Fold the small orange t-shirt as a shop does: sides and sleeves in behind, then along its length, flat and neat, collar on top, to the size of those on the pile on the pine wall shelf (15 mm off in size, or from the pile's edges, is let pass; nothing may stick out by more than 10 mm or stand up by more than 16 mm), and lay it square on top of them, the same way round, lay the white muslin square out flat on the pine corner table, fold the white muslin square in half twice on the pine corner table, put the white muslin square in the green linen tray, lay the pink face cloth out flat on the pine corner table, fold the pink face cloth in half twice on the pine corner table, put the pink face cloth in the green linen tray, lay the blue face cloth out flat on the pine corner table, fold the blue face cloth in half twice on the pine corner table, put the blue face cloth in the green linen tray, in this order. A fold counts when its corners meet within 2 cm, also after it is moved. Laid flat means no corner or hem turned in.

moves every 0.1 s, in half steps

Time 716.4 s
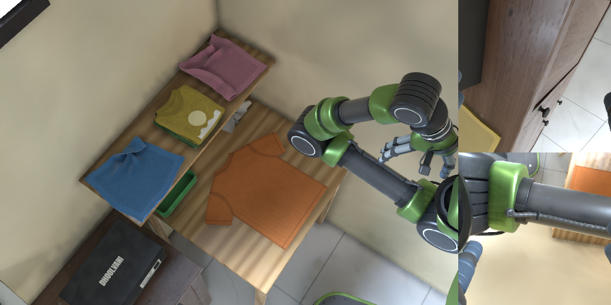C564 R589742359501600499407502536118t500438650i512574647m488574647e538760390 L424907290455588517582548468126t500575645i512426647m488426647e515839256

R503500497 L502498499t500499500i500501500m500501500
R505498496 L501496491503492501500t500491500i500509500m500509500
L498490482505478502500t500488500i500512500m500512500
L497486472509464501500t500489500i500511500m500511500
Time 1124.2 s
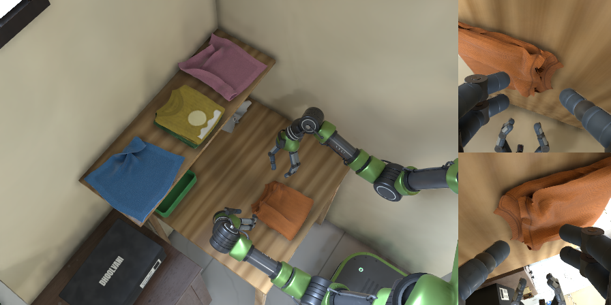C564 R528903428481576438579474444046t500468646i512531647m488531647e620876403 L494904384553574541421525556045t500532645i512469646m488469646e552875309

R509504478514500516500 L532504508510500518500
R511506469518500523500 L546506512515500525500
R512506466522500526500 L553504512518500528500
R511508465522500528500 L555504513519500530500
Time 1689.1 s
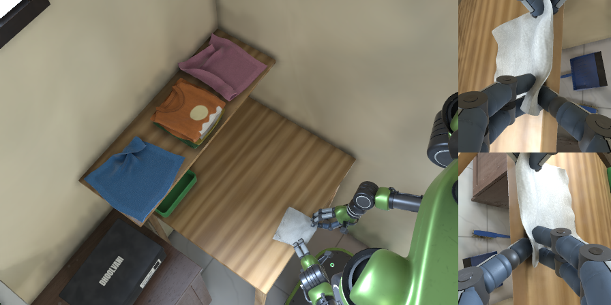C564 R559922383416554494448423537000t500490647i512506648m488508648e667838364 L543922362477554581552577463000t500508646i512493648m488493647e572840250

R497468503 L496474501t500477487i500519490
R495464504 L494468502t500476487i500520490m500520490
R492460507 L492466503t500476486
R490460508 L489462506t500475486m500521490
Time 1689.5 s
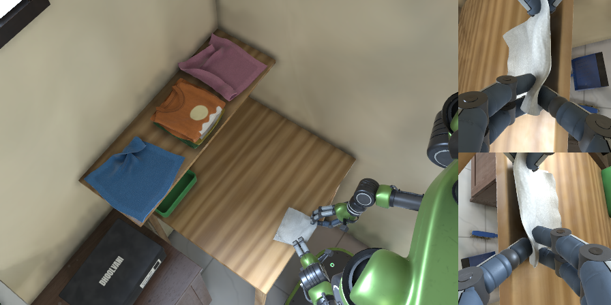C564 R558916383416554494448423537000t500490647i512506648m488508648e668838364 L543917362477554581552577463000t500508646i512493647m488493647e573840249

R489460510 L488460508t500475485i500521489m500521489
R487458511 L486458509t500473484i500522488m500522488
R485456511 L486458509t500471482i500525487m500525487
R483456512 L482456510t500469480i500526485m500525486
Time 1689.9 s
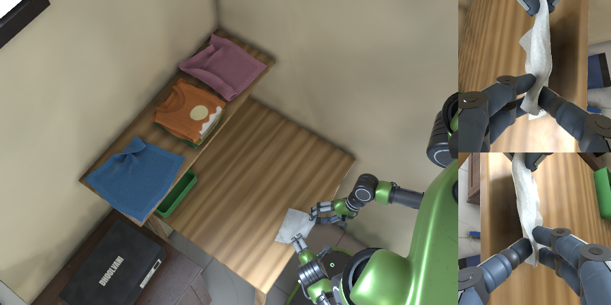C564 R556910385416554494448423537000t500490647i512506648m488508648e668837363 L541911364477554581552577463000t500507645i512493647m488494647e575840250

R481454513503500501500 L479454513501500502500t500469479i500527485m500526485
R478452516 L475452515
R475448519503500503500 L472448518503500503500
R471446520 L468446519
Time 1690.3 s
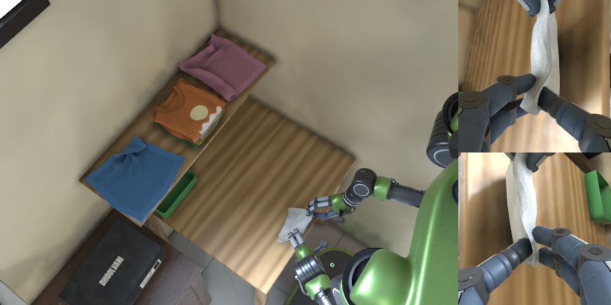C564 R552902387416554495448423536000t500490647i512506648m488508648e667838363 L537903366477554581552578463000t500507645i512494647m488495647e577840251

R467448522501500504500 L466448518503500503500
R465450522501500504500 L466450518501500504500
R463452523504500505500 L464454519502500506500
R463456523504500505500 L463456521504500505500
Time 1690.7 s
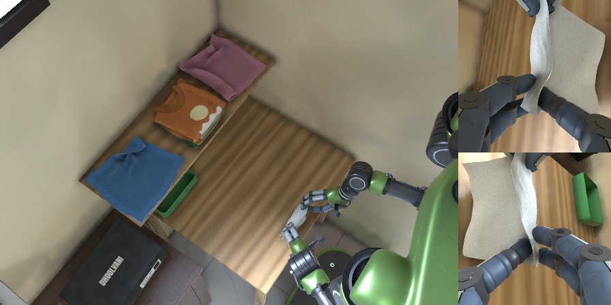C564 R547895390415552495450421536000t500490647i512506648m488508648e663840363 L532895369476552582550579465000t500507645i512493647m488495647e578841255

R462458524504500505500 L459458522504500505500
R460462524504500505500 L458462520504500505500
R458462525504500505500 L456462521504500507500
R458462525504500505500 L456464521
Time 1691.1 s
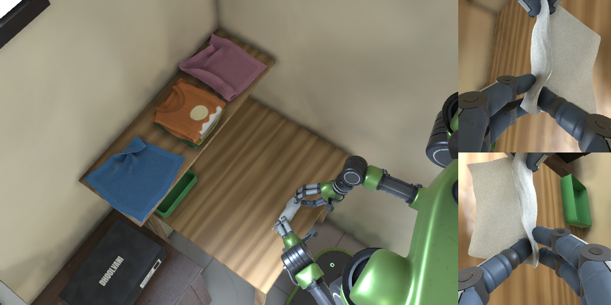C564 R540889394413550496452419534000t500490646i512506648m488508648e659843365 L525889373475549583548581466000t500507645i512493647m488495647e578843260

R457464523504500507500 L456466521504500507500
R455466524504500507500 L455466522
R451470525504500507500 L450470521504498507500
R449474524506500506500 L446472522504498507500
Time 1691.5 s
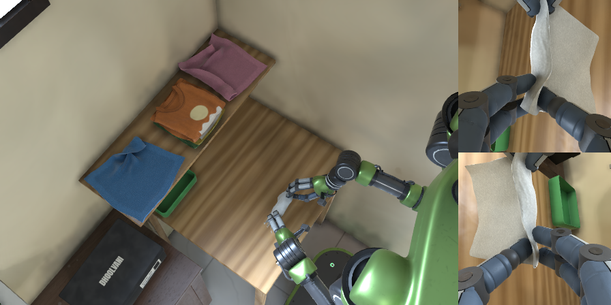C564 R533883398412547497455417532000t500490646i512506648m488508648e653845368 L518884377473547584545583468000t500507645i512493647m488495647e577846266

R444476523507500508500 L444476521505500509500
R443478524507500508500 L440478523505500509500
R441480524505500509500 L439480521505500509500
R441480524505500509500 L438480521508500510500
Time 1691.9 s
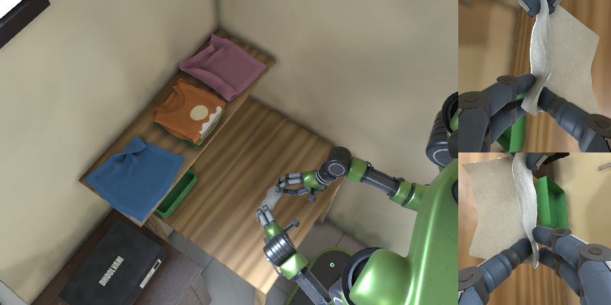C564 R524880401410543499458414529000t500490646i512506648m488508648e646848371 L509881380471543585542586470000t500507645i512493647m488495647e575848272

R441480524505500509500 L439480521508500510500
R441480524507500508500 L439480521505500509500
R441482524507502508500 L439482521505498509500
R441482524507502508500 L439484521505498509500
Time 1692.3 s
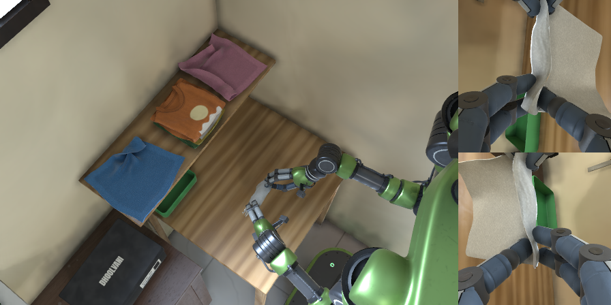C564 R516878404408540500462412527000t500490646i512506648m488508648e639850375 L501878383470540587538588473000t500507645i512493647m488495647e571850279

R442486522507500508500 L441486520505500509500
R444488521505500509500 L441488518505500509500
R445490519505500509500 L443492517505500509500
R447492518505500509500 L444494517507500508500
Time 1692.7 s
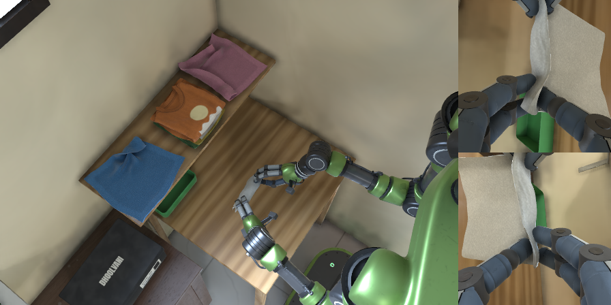C564 R506876408406535501466409524000t500491646i512506648m488508648e631851378 L491876387468535588534591476000t500507645i512493647m488495647e567851284

R449494517507500508500 L444494517508500510500
R448494520507500508500 L446494516507500508500
R448496520507500508500 L446494516505498509500
R450496519507500508500 L448494515505498509500
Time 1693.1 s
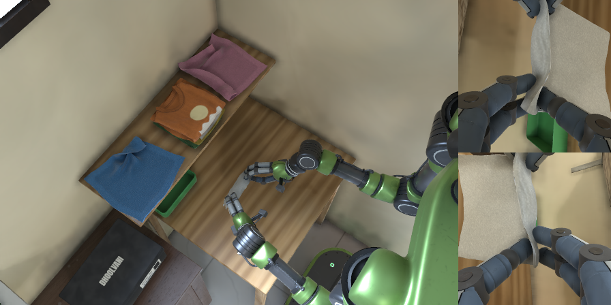C564 R498875411405532502469407522000t500491646i512506648m488508648e625852381 L483876390467531589530593479000t500507645i512493647m488495647e562852289

R465496514 L461496511
hold
hold
L497498499501500502500
